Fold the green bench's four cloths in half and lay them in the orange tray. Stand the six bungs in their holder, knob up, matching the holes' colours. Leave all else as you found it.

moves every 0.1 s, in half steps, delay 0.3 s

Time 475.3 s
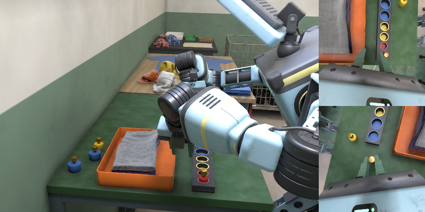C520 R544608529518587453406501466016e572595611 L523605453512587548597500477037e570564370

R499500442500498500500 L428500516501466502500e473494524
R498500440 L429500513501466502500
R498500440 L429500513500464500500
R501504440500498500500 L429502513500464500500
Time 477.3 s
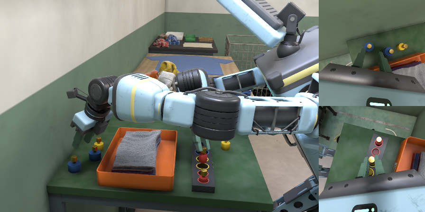C520 R543611465520587454408500460016e556591558 L448608468458587526552500585037e538560412

R500502497
hold
L501500502
hold
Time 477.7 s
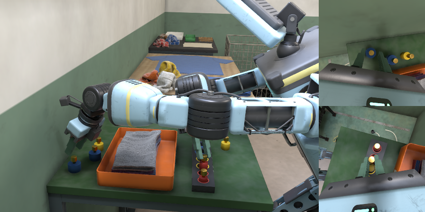C520 R543614460520587454408500460016e556591553 L443613468455586523546500589037e536563418

R500502497e499494498
R499504493e499494496
R498506491
R499510496
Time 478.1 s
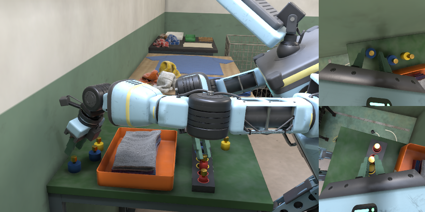C520 R543614460520586454408500460016e556591553 L443613468455586523546501589037e536563418

R500512500
R501512502
R500512500
R500512500
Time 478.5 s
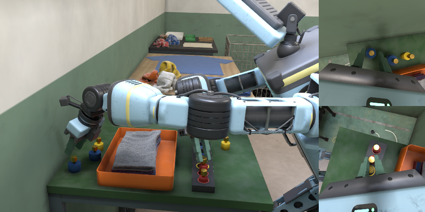C520 R542616458520586454408500460016e556591552 L443613468455586523546501589037e536563418

R500510500
R500510500
R500510500
R500512500
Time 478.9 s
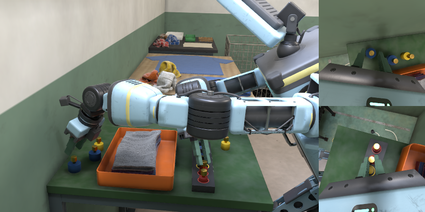C520 R543619458520586454408500460016e557593553 L443613468455586523546501589037e536563418

R500512500
R500500500
hold
hold
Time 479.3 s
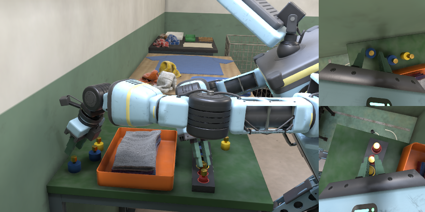C520 R543620458520586454408500460016e557594553 L443613468455586523546501589037e536563418

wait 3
R500500500 L500502500
L498506501
L498512501
L498512501
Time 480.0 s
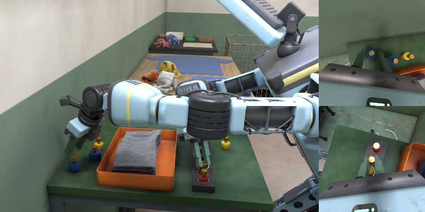C520 R543620458520586454408500460016e557594553 L443613468455586523546501589037e536563418

L498512501
L498510501
L498512501
L498512501
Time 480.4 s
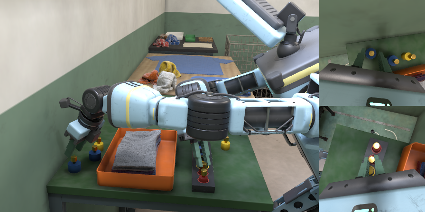C520 R543620458520586454408500460016e557594553 L443615469455586523546501589037e535564419

L500512500
L499510498
L499512498
L500512500
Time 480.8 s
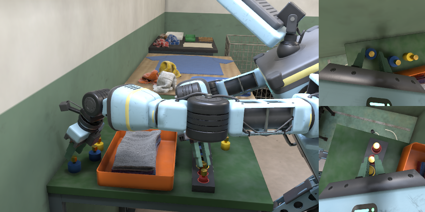C520 R543620458520586454408500460016e557594553 L442618469455586523546501589037e535565419

L500510500
L500508500
L500506500
hold
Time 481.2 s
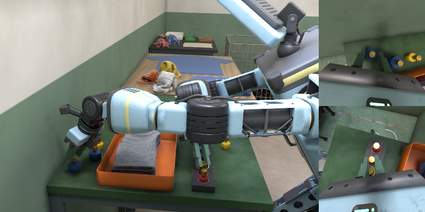C520 R543620458520586454408500460016e557594553 L442620469455586523546501589037e535566419

hold
L500500500
hold
L500500500500500500463
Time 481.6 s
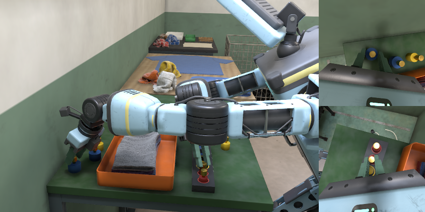C520 R543620458520586454408500460016e557594553 L442622469455586523546501589037e535567419

hold
hold
hold
hold
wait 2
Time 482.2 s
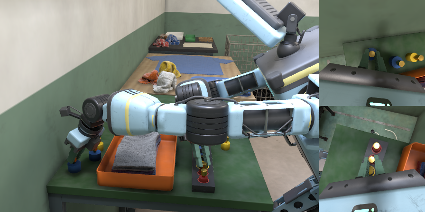C520 R543620458520586454408500460016e557594553 L442621469455586523546501589017e535567419

hold
R500500500500498500515
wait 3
R499494498
R500484500
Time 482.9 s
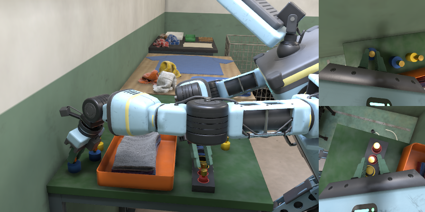C520 R543620458520586454409500459031e557594553 L442621469455586523546500589017e535567419

R500472500500500500503
R500460500
R500460500
R500478500
hold
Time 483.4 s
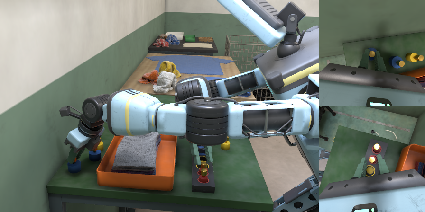C520 R543617458520586454409500459031e557592552 L442621469455586523546500589017e535567419

hold
hold
hold
R508496517
